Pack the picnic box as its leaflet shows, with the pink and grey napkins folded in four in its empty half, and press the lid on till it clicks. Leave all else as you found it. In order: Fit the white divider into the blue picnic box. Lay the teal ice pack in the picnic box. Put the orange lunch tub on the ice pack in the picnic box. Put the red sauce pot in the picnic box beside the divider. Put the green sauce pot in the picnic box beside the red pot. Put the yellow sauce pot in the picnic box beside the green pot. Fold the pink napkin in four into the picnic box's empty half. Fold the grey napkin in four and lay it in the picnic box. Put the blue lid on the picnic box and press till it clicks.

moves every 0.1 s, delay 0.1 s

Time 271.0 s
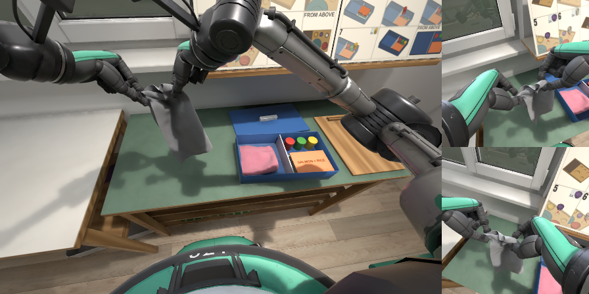C554 R475554328453588495486498599000t517541623i521555625m507545563r490543556l478542551e577553304 L456556325546588508514502401000t515463626i517450625m507455563r490457556l478458551e379551246 E492549

hold
hold
hold
hold
hold
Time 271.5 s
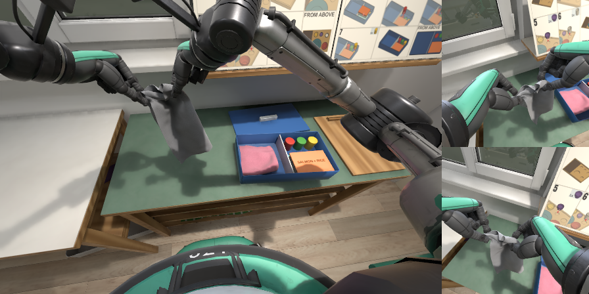C554 R475554328453588495486498599000t517541623i521555625m507545563r490543556l478542551e577553304 L456556325546588508514502401000t515463626i517450625m507455563r490457556l478458551e379551246 E492549

hold
hold
hold
R519500506501501503500 L518499507501501502500
R537501513501502505500e541504481 L536498514501502504500
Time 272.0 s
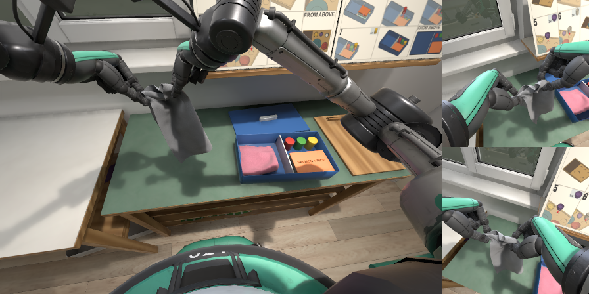C554 R475554328453588495486498599000t517541623i521555625m507545563r490543556l478542551e577553304 L456556325546588508514502401000t515463626i517450625m507455563r490457556l478458551e379551246 E492549

R547502516501503506500e549503475 L547497518501502505500
R547502516501502506500 L548497519502502506500
R545502515501502506500 L545497517502502505500
R544501515502502505500 L543496516502502505500
R543502513502502505500 L542497515502502505500
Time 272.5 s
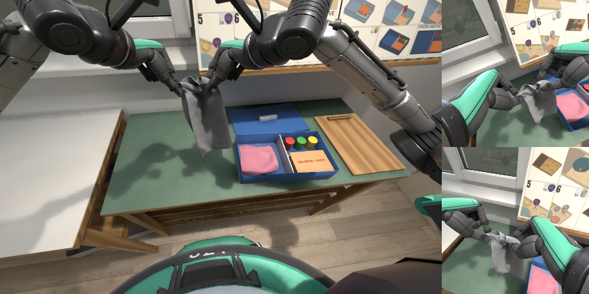C554 R496554335445583499490495599000t517541623i521555625m507545563r490543556l478542551e599554290 L477555333539592508509505401000t515463626i517450625m507455563r490457556l478458551e395555269 E492549

R543503512502501505500 L543498513503501504500e534491529
R543504511502500505500 L543500511504500504500
R542504511503500505500 L542500510504500504500
R541504510503500504500 L541500509504499503500
R540504509503500504500 L540501509504499503500
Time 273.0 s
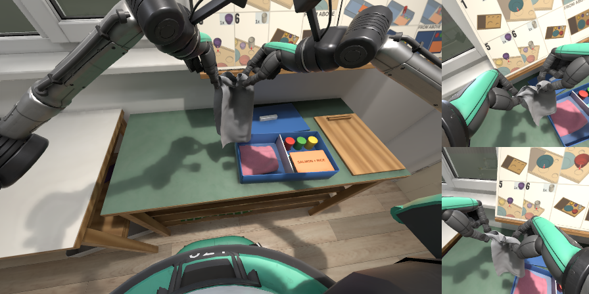C554 R519556342437578503493490599000t517541623i521555625m507545563r490543556l478542551e618547270 L500554341531594511507510401000t515463626i517450625m507455563r490457556l478458551e414551285 E492549

R539506509503499504500 L539503509504500503500
R537508510504499504500 L537505510504500503500e532492511
R529511510504500503500 L529509509504500502500e523496506
R521513509504501501500 L520512509505500501500e515501503
R515515509504500500500 L514515509505500499500e509505500
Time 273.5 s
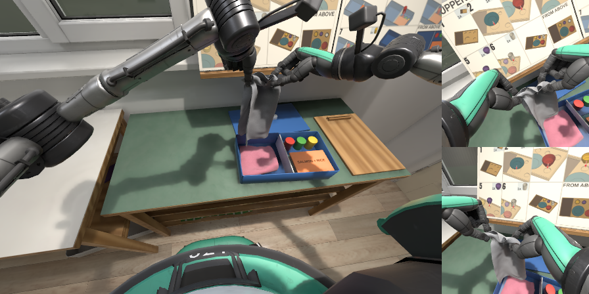C554 R538560348432573508493483598000t517541623i521555625m507545563r490543556l478542551e626530254 L519557346526595518507516402000t515463626i517450625m507455563r490457556l478458551e431547292 E492549

R512515508504500500500 L512515508504500499500
R507509505 L507509505503500500500
R503504501
L500500500
R500499500501500500500
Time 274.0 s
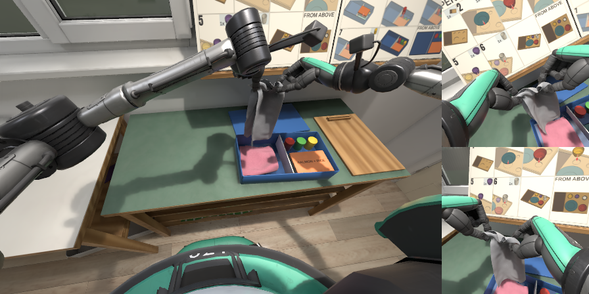C554 R543566351432572511493478597000t517541623i521555625m507545563r490543556l478542551e626529253 L524563349525594523507522403000t515463626i517450625m507455563r490457556l478458551e435550292 E492549

hold
hold
hold
hold
hold
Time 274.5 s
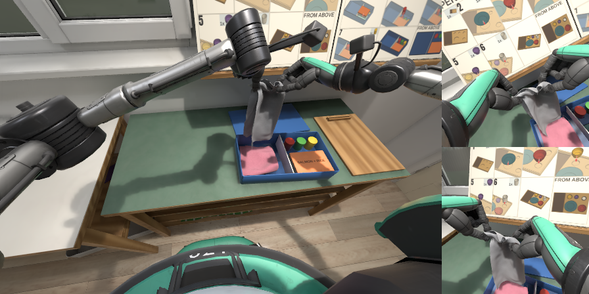C554 R543566351432572512493477597000t517541623i521555625m507545563r490543556l478542551e626529253 L524563350526594523507522403000t515463626i517450625m507455563r490457556l478458551e435550292 E492549

hold
hold
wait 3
R500498488498500500500 L501498488498500500500
R501496477496500500500 L501496477496500499500
R501496471495500500500e500473480 L502496471495500499500
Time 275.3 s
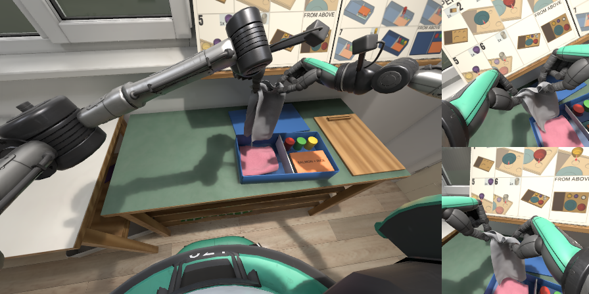C554 R543565348432573511493479598000t517541623i521555625m507545563r490543556l478542551e626527251 L525562346526594521507520402000t515463626i517450625m507455563r490457556l478458551e435550291 E492549

R501498472495500500500 L502498472495500500500
R501501476495500499500 L502501476496500500500
R502503480496499499500 L502503480496500500500
R501507481496499500500 L502507482496500500500e500502499
R501509483497500500500 L502509483496500500500
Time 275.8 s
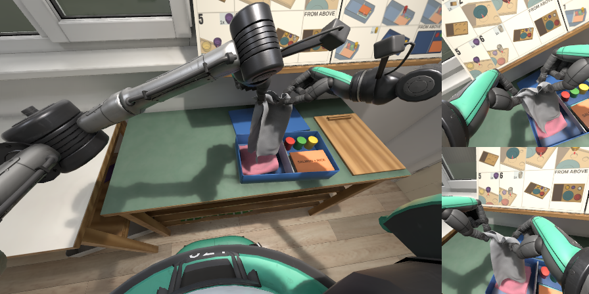C554 R544565335433574505493487599000t517541623i521555625m507545563r490543556l478542551e626514242 L526562333527595514507513401000t515463626i517450625m507455563r490457556l478458551e435551291 E492549

R500511485497500500500 L501511485
R500511487 L500512487
R500512490 L500512489499500500500
R501513491499499500500 L501513491
R501514491 L501514492499500500500
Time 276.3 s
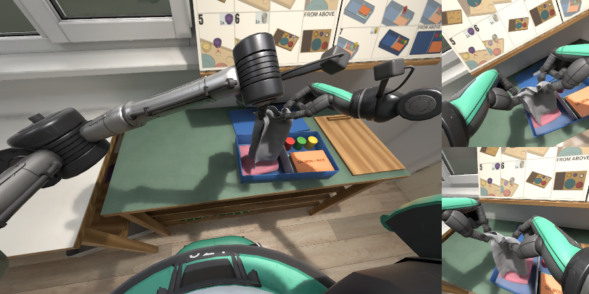C554 R545572328433574502493490599000t517541623i521555625m507545563r490543556l478542551e625511238 L526569326527596511508510401000t515463626i517450625m507455563r490457556l478458551e435555290 E492549

R500513492499500500500 L501513492
R500508495 L500508495499500500500
hold
R500500500
hold
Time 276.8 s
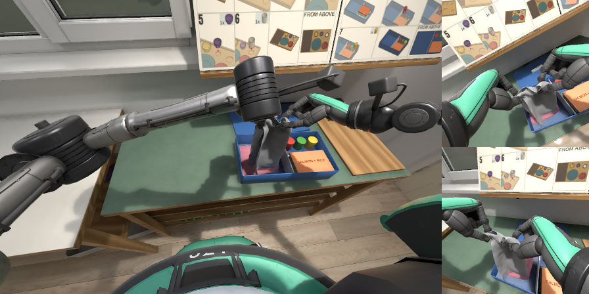C554 R545576325433574501493491599000t517541623i521555625m507545563r490543556l478542551e625511237 L526573324527596510508508401000t515463626i517450625m507455563r490457556l478458551e434557289 E492549

hold
hold
hold
hold
hold
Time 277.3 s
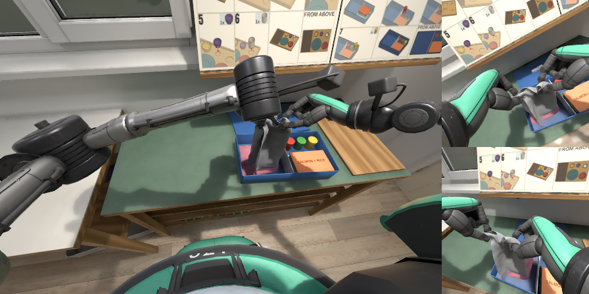C554 R545576325433574501493491599000t517541623i521555625m507545563r490543556l478542551e625511238 L526573324527596510508508401000t515463626i517450625m507455563r490457556l478458551e434557289 E492549

hold
hold
hold
R500505498 L500505498499500500500
R500511498498500500500 L500511498498500500500
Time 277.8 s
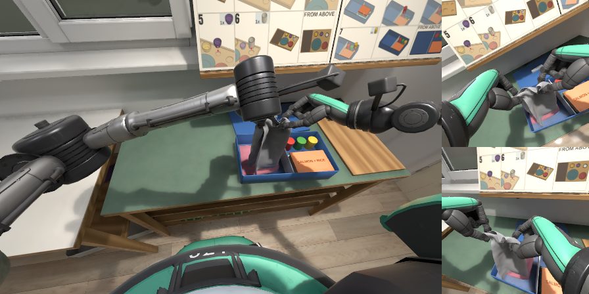C554 R545576325433574501493491599000t517541623i521555625m507545563r490543556l478542551e625511238 L526573324527596510507508401000t515463626i517450625m507455563r490457556l478458551e434557289 E492549

R499514504497500499500 L499514504497500499500
R499513512496500498500 L499513512497500498500
R499512517496500498500 L498513518496500498500
R499512520497500497500 L498513520496500498500e496501499
R499513521498500496500 L498514521498500498500
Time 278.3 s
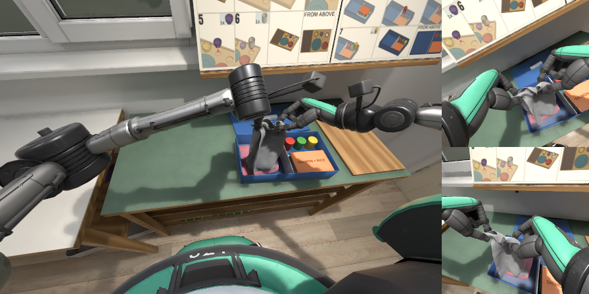C554 R544583330434575497492498600000t517541623i521555625m507545563r490543556l478542551e626514245 L526580328529596504507502400000t515463626i517450625m507455563r490457556l478458551e433560287 E492549

R499515522499501496500 L497515521499500497500
R499517522500501496500 L497519521500500497500
R499520522500501496500 L498521521501500496500
R499522521501501496500 L499524520501500496500
R499523519502500496500 L498525518502500496500
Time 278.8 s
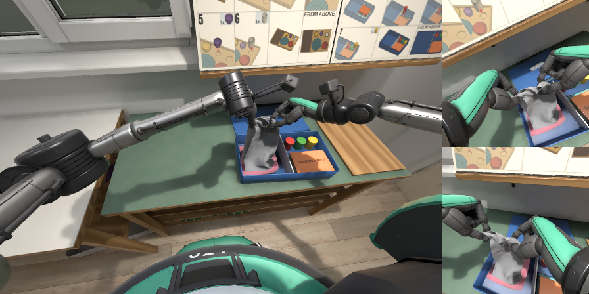C554 R544592341440580496493500600000t517541623i521555625m507545563r490543556l478542551e626532254 L525590340534594503507500400000t515463626i517450625m507455563r490457556l478458551e431563286 E492549

R499523517503500495500 L498525516502500496500
R498523515503500496500 L498524514503500497500
R499523514503501496500 L499524513503500497500e499507495
R499522513503501496500e491526506 L499522512503500497500e499506496
R499513508 L499514508
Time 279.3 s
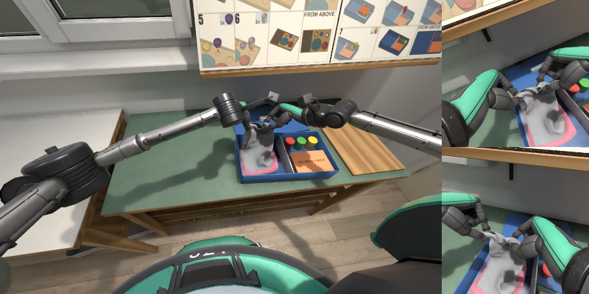C554 R543605350446584499493496600000t517541623i521555625m507545563r490543556l478542551e622549259 L525603348539592506507504400000t515463626i517450625m507455563r490457556l478458551e430568283 E492549

R500505502
hold
hold
L500500499
hold
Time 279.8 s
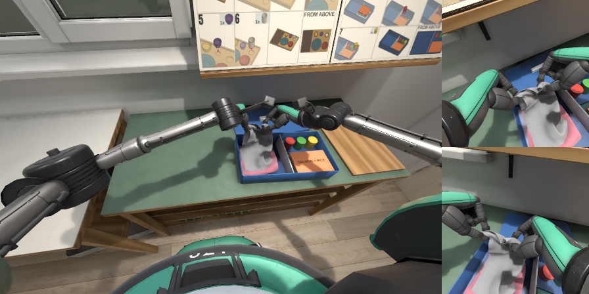C554 R543607352447585501493495600000t517541623i521555625m507545563r490543556l478542551e621553260 L525605349540591507507505400000t515463626i517450625m507455563r490457556l478458551e430569282 E492549

hold
hold
R500484493499500502500 L500483493500500501500
R500469485499500504500 L500468486499500503500
R501462479499499505500 L501460481499500504500
R501464477499499505500 L502462478499500505500e502484509
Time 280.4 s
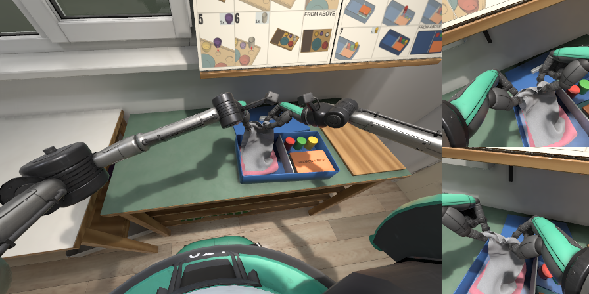C554 R543601349444583500493496600000t517541623i521555625m507545563r490543556l478542551e623547258 L525599347539592507507505400000t515463626i517450625m507455563r490457556l478458551e430568283 E492549

R501465476500500505500 L502463477500500505500e503483509
R501466476501500506500 L502465476500500505500e505484509
R501468477501499506500 L502467477501500505500e506486508
R501471478501499505500 L502470478501500504500e506487507
R501473478502499504500 L502472478502500503500
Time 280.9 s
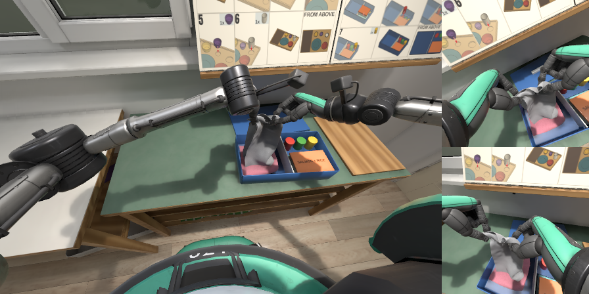C554 R544583336437578500493494600000t517541623i521555625m507545563r490543556l478542551e626519250 L525581335531595508507506400000t515463626i517450625m507455563r490457556l478458551e431560287 E492549

R501477478502499504500 L501476477502499503500
R500483479 L501483478
R500490480 L502491480
R500496481 L502496482
R500498483 L501499483e500493503
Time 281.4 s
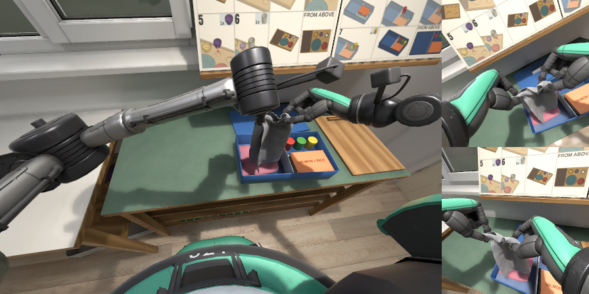C554 R545573325433574502493491599000t517541623i521555625m507545563r490543556l478542551e624508237 L526571324527596511508509401000t515463626i517450625m507455563r490457556l478458551e434557289 E492549

R500500489 L500500489
hold
hold
hold
hold
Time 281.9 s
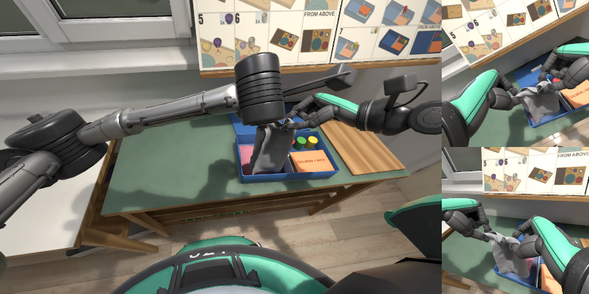C554 R545572320433574502493491599000t517541623i521555625m507545563r490543556l478542551e624507232 L526570319527596510508509401000t515463626i517450625m507455563r490457556l478458551e434555290 E492549

R499499500
hold
hold
hold
hold
